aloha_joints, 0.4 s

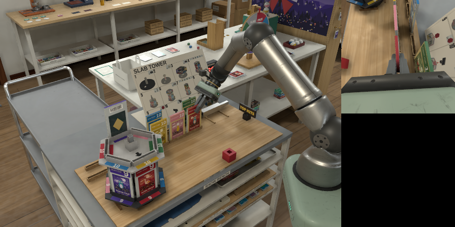R joints 39 47 -22 92 63 74 -139, 481 -352 983, 49 51 -71, 72 -70 0, 6. Torso joints 586. Base. Camera 389 890 1741, 14 -84 -53, -99 -15 -2
[0.687, 0.826, -0.384, 1.598, 1.108, 1.298, -2.419, 0.06, 0.586, 0.000, 0.000, 0.000]

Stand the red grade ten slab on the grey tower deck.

[0.681, 0.758, -0.395, 1.594, 1.070, 1.335, -2.359, 0.00, 0.586, 0.000, 0.000, 0.000]
